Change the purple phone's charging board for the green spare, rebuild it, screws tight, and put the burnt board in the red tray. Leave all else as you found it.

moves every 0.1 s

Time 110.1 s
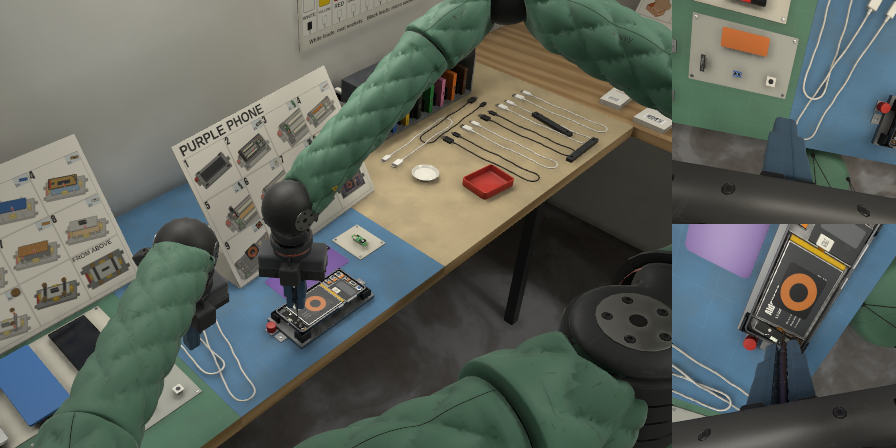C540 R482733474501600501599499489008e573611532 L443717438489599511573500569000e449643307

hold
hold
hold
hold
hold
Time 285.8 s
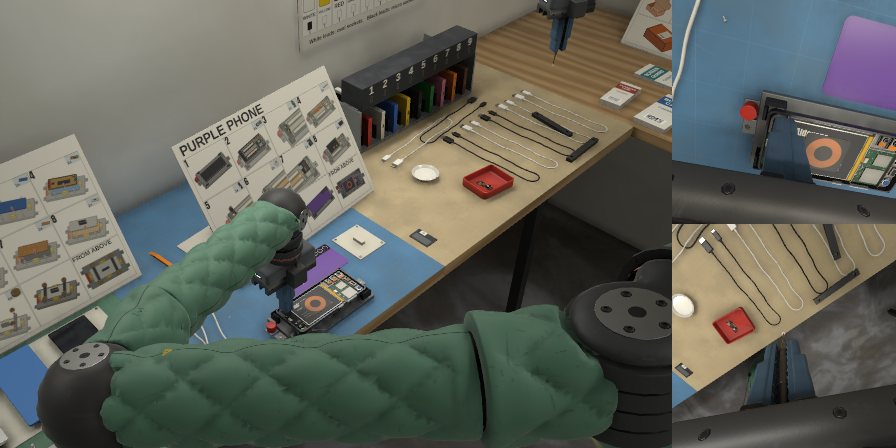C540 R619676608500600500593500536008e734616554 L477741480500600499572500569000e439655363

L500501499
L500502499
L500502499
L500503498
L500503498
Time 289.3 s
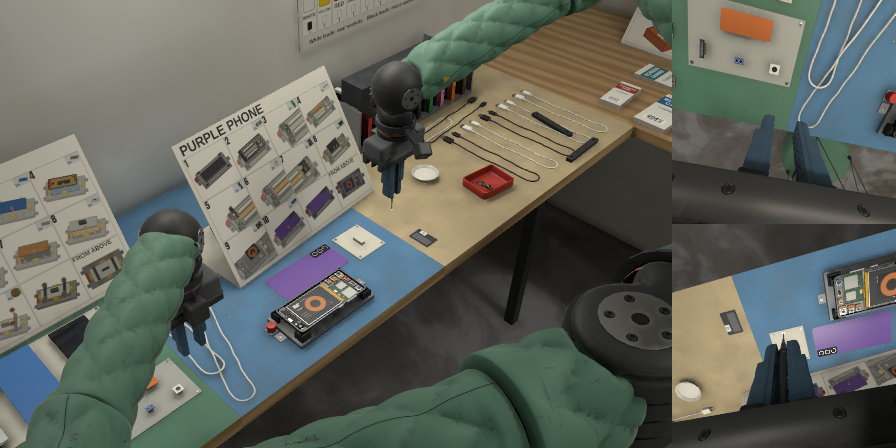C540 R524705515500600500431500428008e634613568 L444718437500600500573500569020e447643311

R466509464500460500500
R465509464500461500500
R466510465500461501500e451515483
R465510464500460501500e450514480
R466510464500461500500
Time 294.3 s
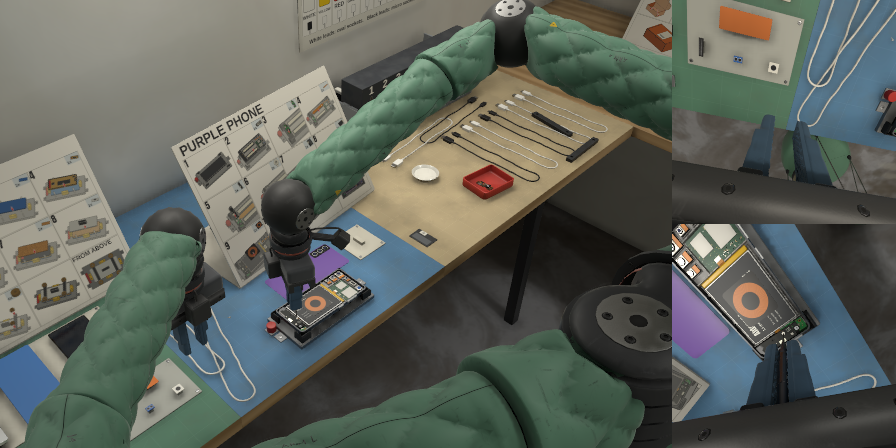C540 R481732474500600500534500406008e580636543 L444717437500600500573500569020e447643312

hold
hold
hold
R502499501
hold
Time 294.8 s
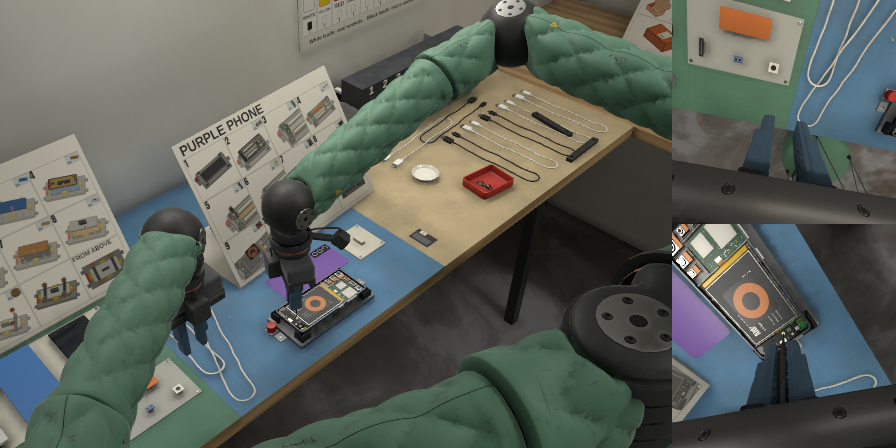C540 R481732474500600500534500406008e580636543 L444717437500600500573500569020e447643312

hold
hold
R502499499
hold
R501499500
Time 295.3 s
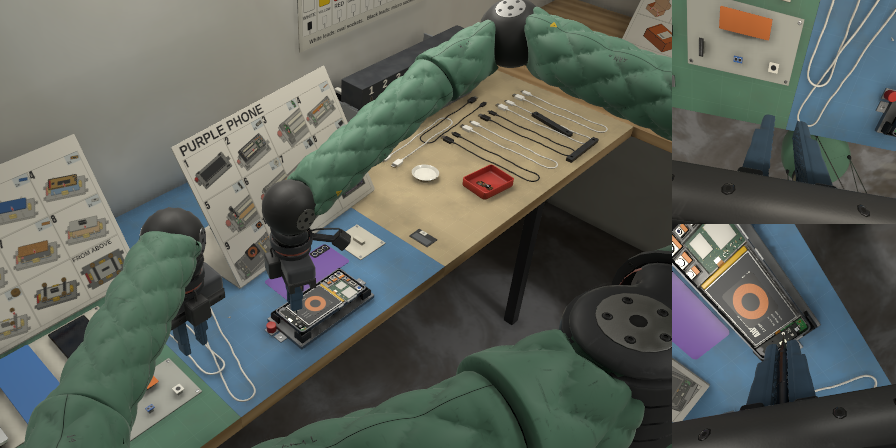C540 R482733474500600500534500406008e580636543 L444717437500600500573500569020e447643312

hold
hold
hold
hold
hold
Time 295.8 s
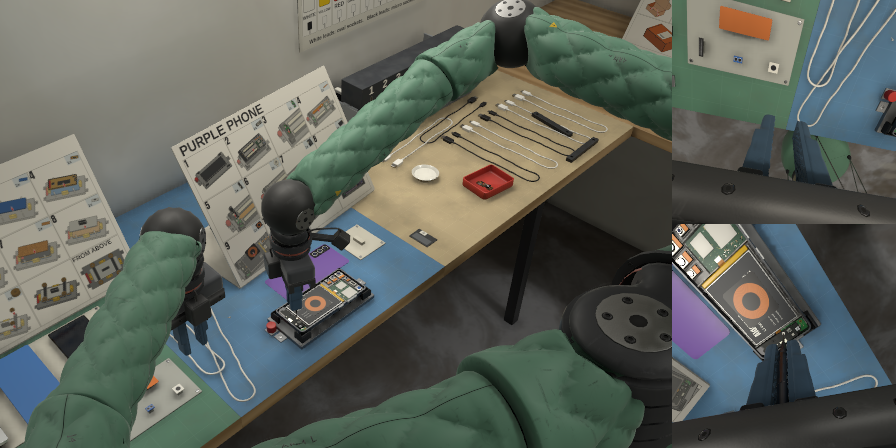C540 R481733474500600500534500406008e580636543 L444717437500600500573500569020e447643312

hold
hold
hold
hold
R502499499
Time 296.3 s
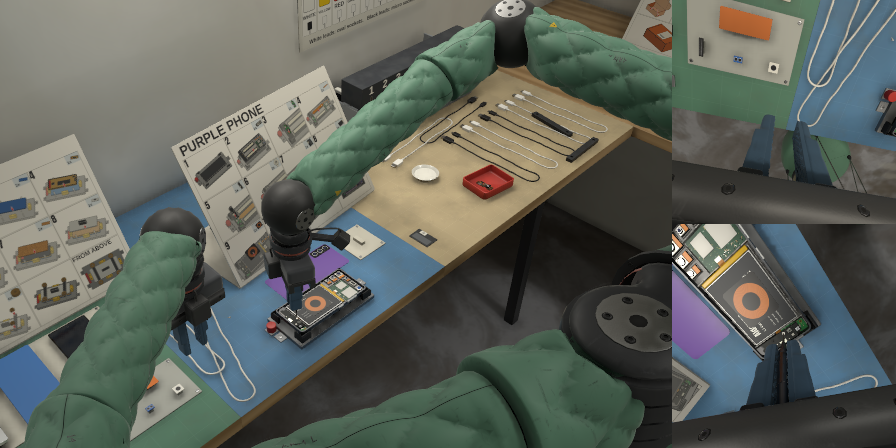C540 R481733474500600500534500406008e580636543 L444717437500600500573500569020e447643312

hold
hold
R501499500
hold
hold
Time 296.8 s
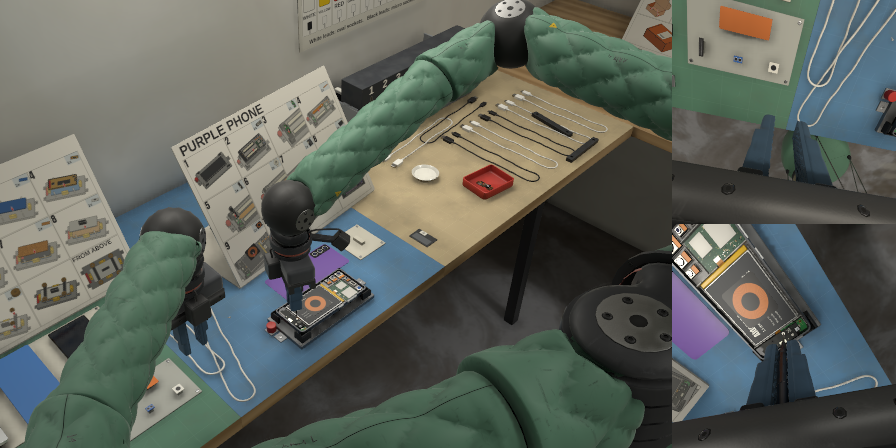C540 R481733474500600500534500406008e580636543 L444717437500600500573500569020e447643312

hold
hold
R502499500500508500500
R502500501500518500500
R501500501500532500500
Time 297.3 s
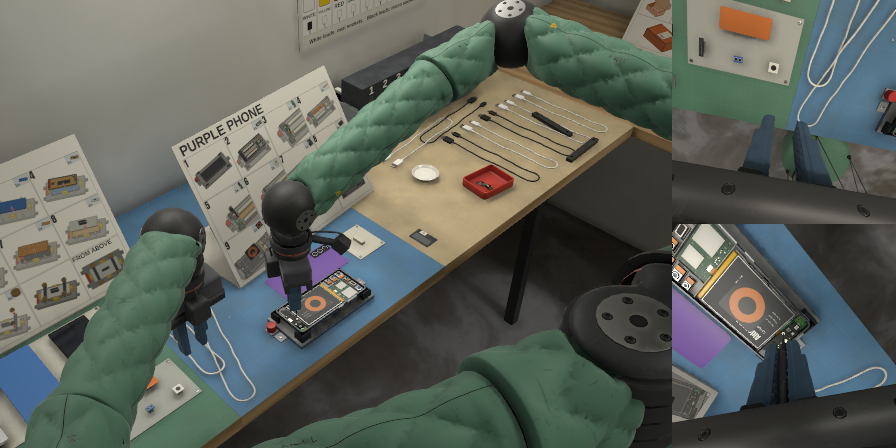C540 R481733474500600500518500402008e580636543 L444717437500600500573500569020e447643312

R501500501500545500500e495504496
R502500501500552500500
R502500501500554501500
R502499501500553501500e498503498
R502499501500553500500 L501498500
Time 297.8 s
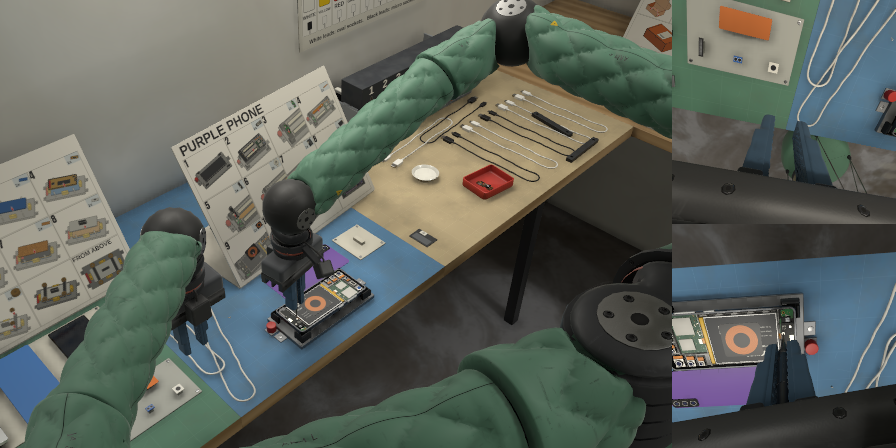C540 R482733475500600500432500426008e580635543 L444717437500600500573500569020e447643312

R502499501500553500500
R503499500500549500500e496503497
R503500500500533501500
hold
R502499500500502500500
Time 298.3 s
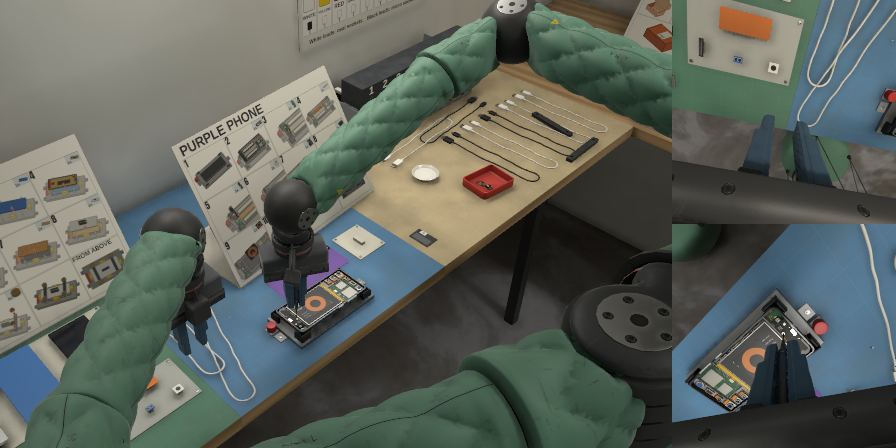C540 R482733475500600500403500475008e580634543 L444717437500600500573500569020e447643312

hold
hold
R502500499500507500500
R502500499500518500500
R502500499500535500500
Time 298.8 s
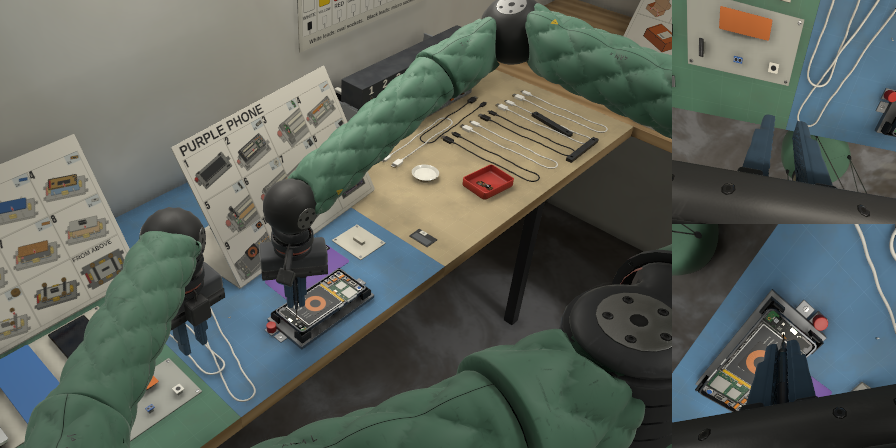C540 R482733475500600500400500492008e580634543 L444717437500600500573500569020e447643312

R503500499500548500500e495504496
R503500499500556501500
R503500499500559501500e495501496
R503500499499558501500
R502500499499559500500
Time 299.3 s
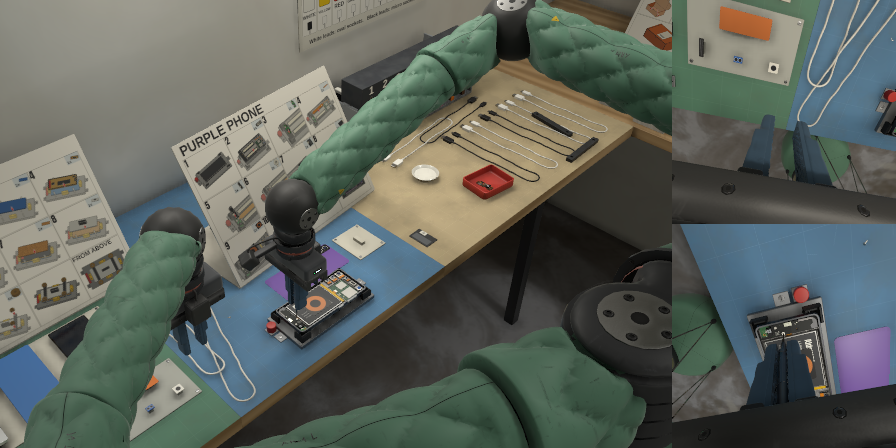C540 R483733475500600500439500579008e580633543 L444717437500600500573500569020e447642312

R502500498500558500500e494504495
R502500498500559500500
R501500498500557501500e493501494
R501500498500559500500
R501500498500558500500
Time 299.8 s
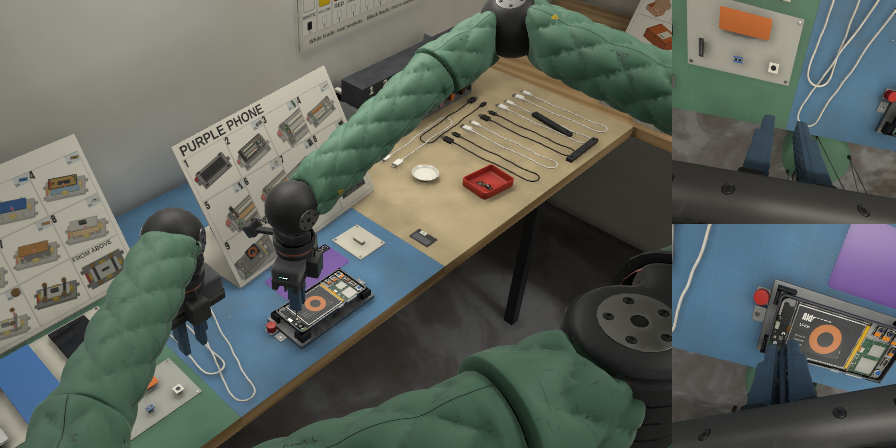C540 R483733474501600500538499593008e579631542 L444717437500600500573500569020e447643312

R501500499500559501500
R500500499500559501500e494502495
R500500499500559500500
R500500499500558500500
R500500500500558501500e493501494
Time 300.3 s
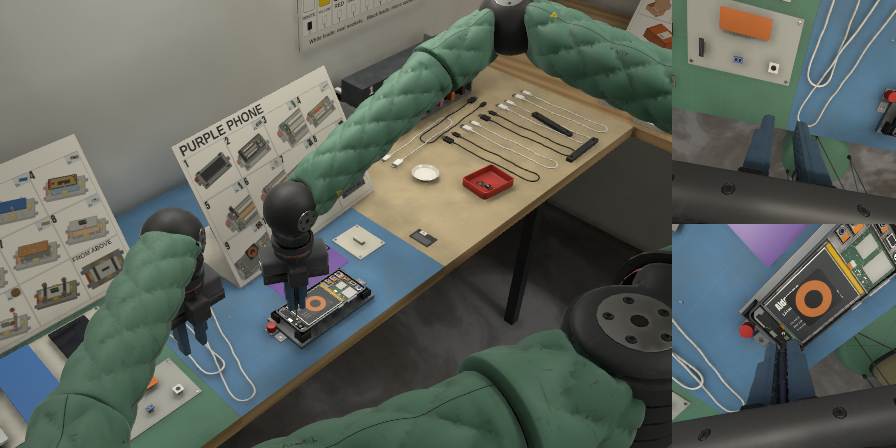C540 R482733473500600500599500514008e578629541 L444717437500600500573500569020e447643312

R500500500500558501500
R500500500500555500500
R501500500500535500500
hold
hold
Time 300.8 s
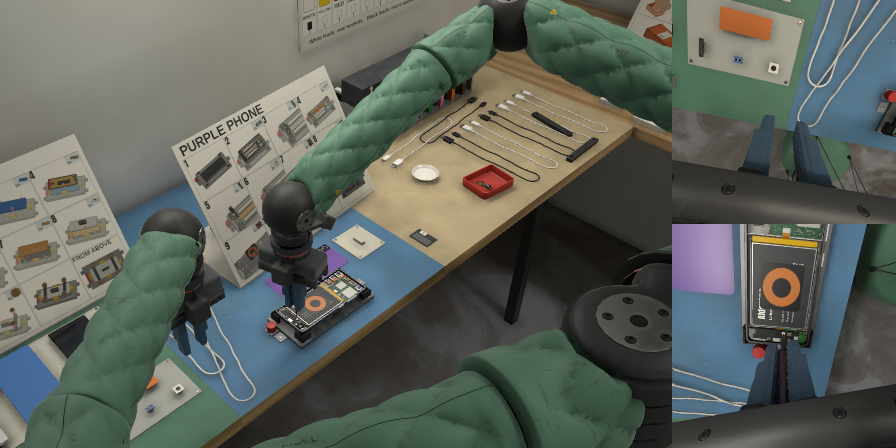C540 R482733473500600500588500453008e578627540 L444717437500600500573500569020e447643312

hold
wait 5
R502498500
R502497500500496500500
R502497500500477500500
R502497499500457500500e498508499
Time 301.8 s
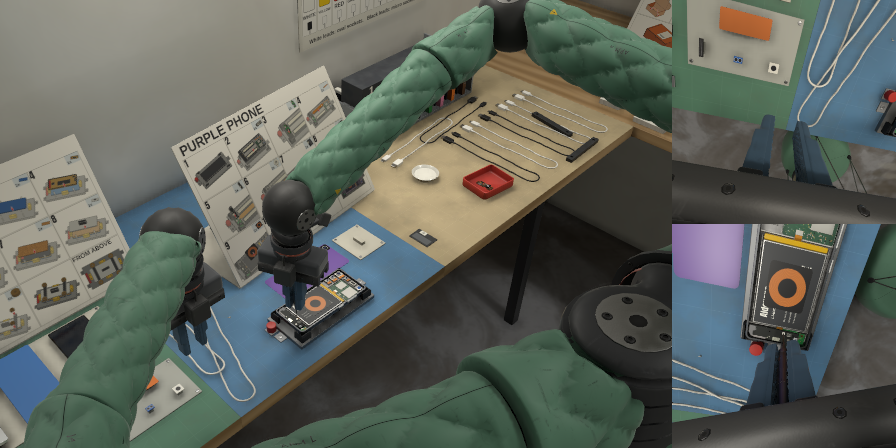C540 R482733474500600500596500472008e578627540 L444717437500600500573500569020e447643312

R503498499500445500500
R503498500500444500500
R503498500500444500500
R502498501500444501500e499508500
R502498501500444501500
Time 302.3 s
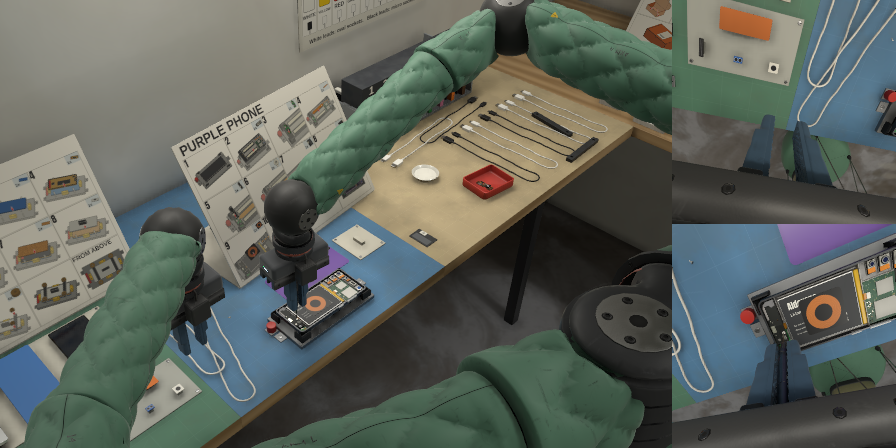C540 R483733473500600500581500558008e579630542 L444717437500600500573500569020e447643312

R502498501500443500500
R503499501500443500500
R502499502500444500500
R501499501500444500500e497508498
R501498501500443500500
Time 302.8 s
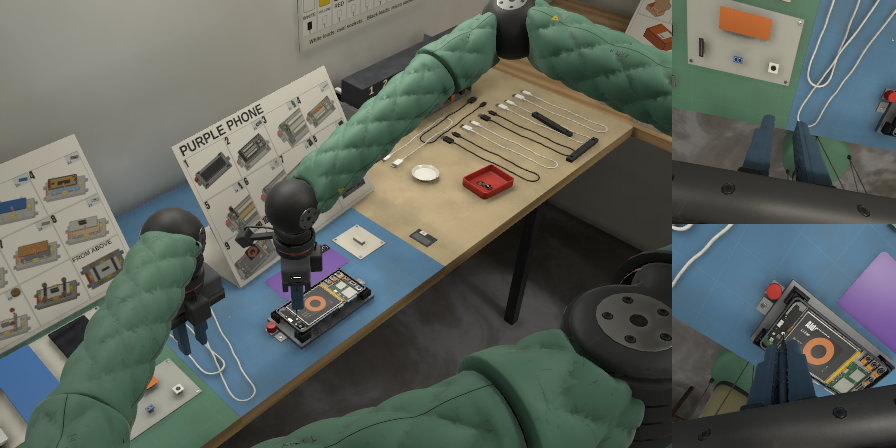C540 R483733474500600500484500599008e580632543 L444717437500600500573500569020e447643312

R501498500500443500500
R501498501500442500500
R501498501500443501500e497507498
R500498501500444500500
R500499500500443500500
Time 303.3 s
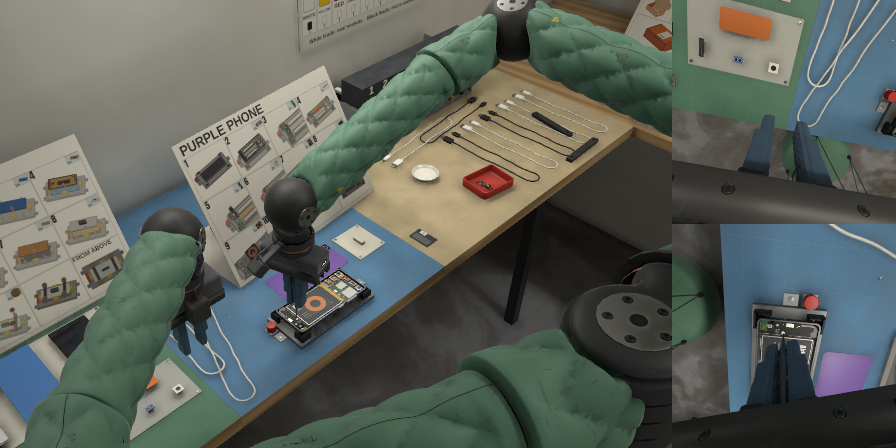C540 R482732475500600500407500537008e580633543 L444717437500600500573500569020e447643312

R500499500500444500500
R501499500500443500500
R500498499500444500500e495506496
R500498499500444500500
R500498499500443500500
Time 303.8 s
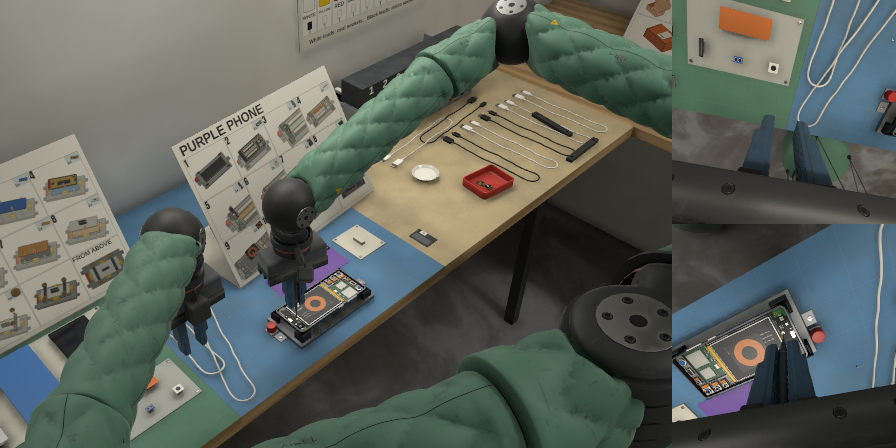C540 R482732475500600500419500441008e580634543 L444717437500600500573500569020e447643312

R501499499500443500500
R501499499500443500500e495506496
R501498499500442500500
R501498498500442500500
R501499498500445500500
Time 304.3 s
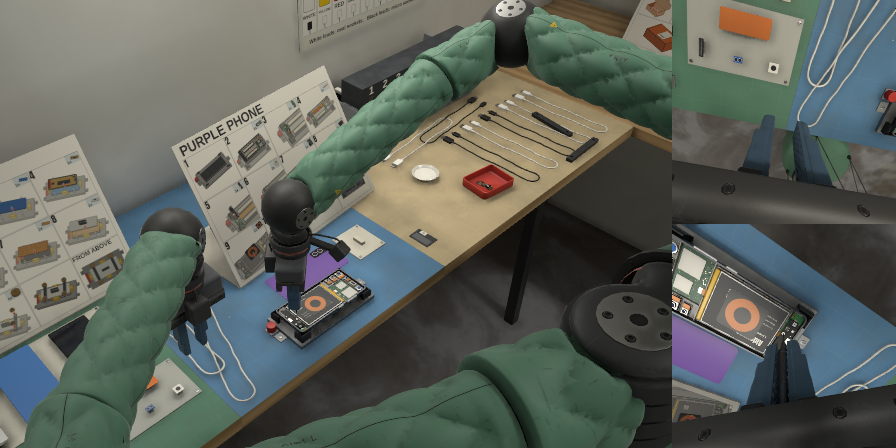C540 R482733474500600500508500400008e580636543 L444717437500600500573500569020e447643312

R501498499500459500500
R502498500500481500500
R502498500
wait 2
R501499500
R501500500
